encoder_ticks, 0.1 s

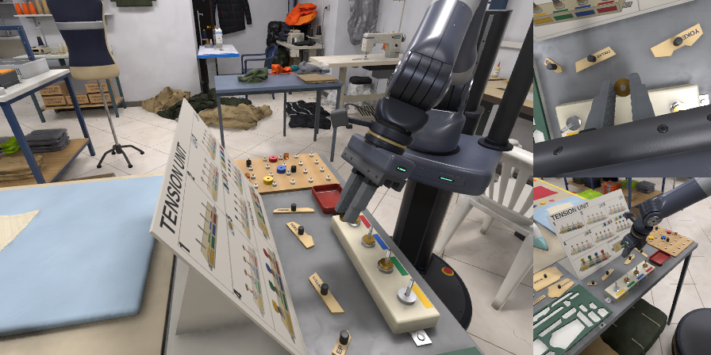R joints -7 40 79 -20 42 54, 633 16 119, 37 -19 -91, -55 -83 -5, 19. Torso joints 520. Base. Camera 1023 185 419, -64 -58 -50, -66 75 -2
1972,2507,2943,1817,2521,2659,19,520,0,0,2048

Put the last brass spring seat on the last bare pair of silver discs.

1896,2538,2891,1749,2568,2773,13,520,0,0,2048
